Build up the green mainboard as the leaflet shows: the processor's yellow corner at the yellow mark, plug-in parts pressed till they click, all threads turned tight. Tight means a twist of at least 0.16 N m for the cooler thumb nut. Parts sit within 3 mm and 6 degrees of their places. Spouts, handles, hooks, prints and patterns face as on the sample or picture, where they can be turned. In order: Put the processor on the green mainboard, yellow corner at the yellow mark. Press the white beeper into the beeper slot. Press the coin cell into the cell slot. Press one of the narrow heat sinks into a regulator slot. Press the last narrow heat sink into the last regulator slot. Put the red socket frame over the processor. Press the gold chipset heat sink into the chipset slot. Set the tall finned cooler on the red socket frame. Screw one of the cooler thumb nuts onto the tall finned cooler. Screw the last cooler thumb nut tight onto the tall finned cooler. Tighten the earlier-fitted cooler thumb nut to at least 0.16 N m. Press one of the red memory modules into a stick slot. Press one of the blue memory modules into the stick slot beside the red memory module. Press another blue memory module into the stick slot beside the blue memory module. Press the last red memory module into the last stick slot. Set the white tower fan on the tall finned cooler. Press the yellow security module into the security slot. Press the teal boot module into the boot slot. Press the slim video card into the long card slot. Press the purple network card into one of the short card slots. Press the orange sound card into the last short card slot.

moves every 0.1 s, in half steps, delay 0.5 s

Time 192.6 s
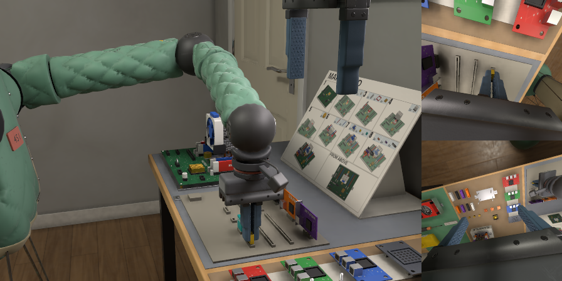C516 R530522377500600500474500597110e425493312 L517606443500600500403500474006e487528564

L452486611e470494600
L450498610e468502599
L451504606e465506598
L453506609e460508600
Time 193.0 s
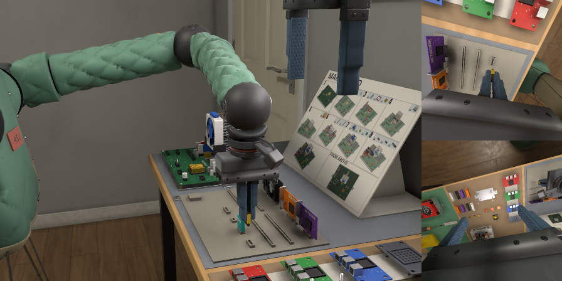C516 R530522377500600500474500597110e425493312 L515595448501600500403501475006e485522570

L453506609e454506599
L453502609
L451504606
L451504606
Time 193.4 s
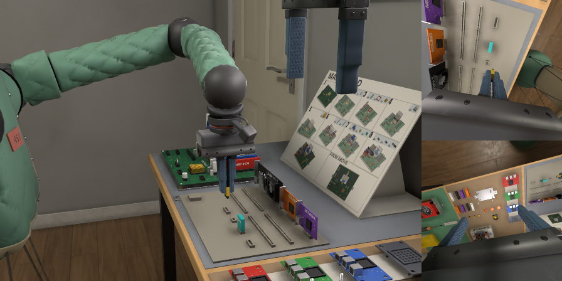C516 R530522378500600500474500597110e425493312 L505592470501600500403501475006e478518592

L452504611e432512596
L453504609e427510592
L453504609e421512590
L451504606e415516588
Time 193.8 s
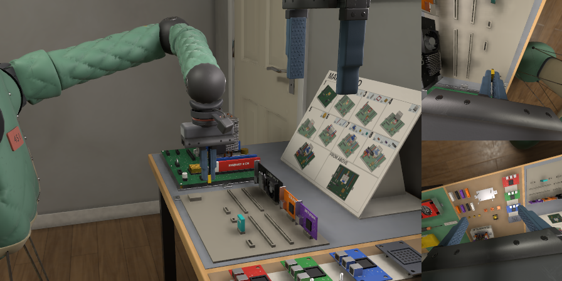C516 R530522378500600500474500597110e425494312 L496593493501600500403501475006e467518614

L459506590e426520573
L471514564e449518549
L484514537
L493508515
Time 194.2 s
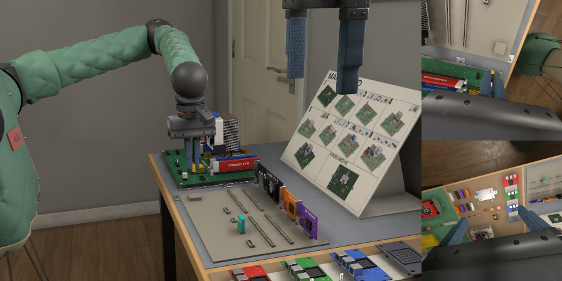C516 R530522378500600500474500597110e425494312 L486594515501600500403501474006e452519635

hold
hold
hold
L497504503
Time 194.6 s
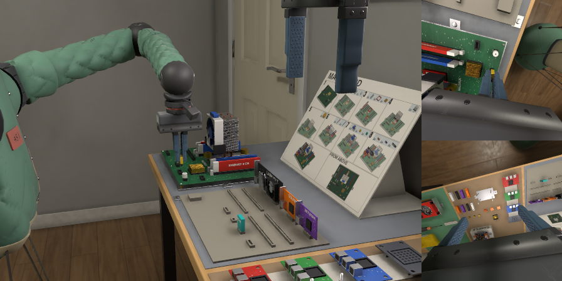C516 R530521378500600500474500597110e425494311 L478596534500600500403500474006e436522651

L497514503
L497518501
L497516501
L497518501
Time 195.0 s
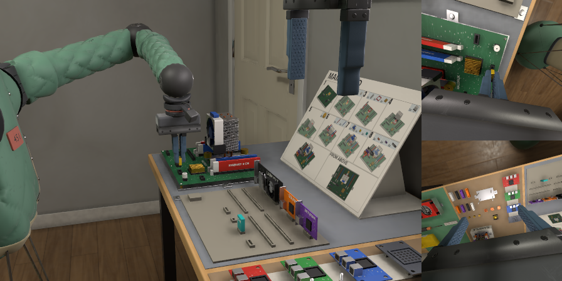C516 R530522377500600500474500597110e425494312 L477598536500600500403500475006e434523652

L497520501
L497528501
L497538501
L497540501497498501500
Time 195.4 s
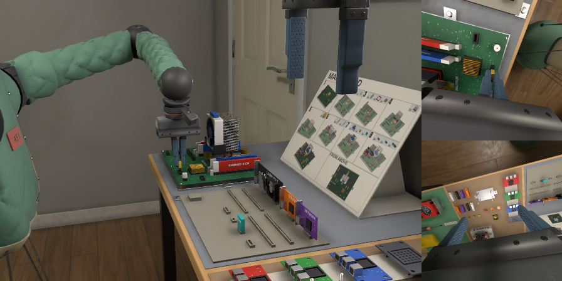C516 R530522378500600500474500597110e425494312 L477600536500600500403500474006e434525653

L497538501
L497526501
L497514501e506506495
L497506501e503500497
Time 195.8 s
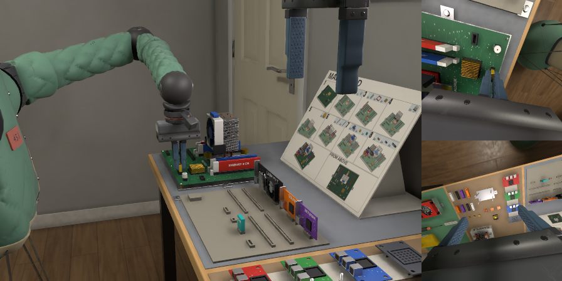C516 R530521377500600500474500597110e425494312 L477603536501600501403501474006e435526653

L497502501
hold
hold
hold
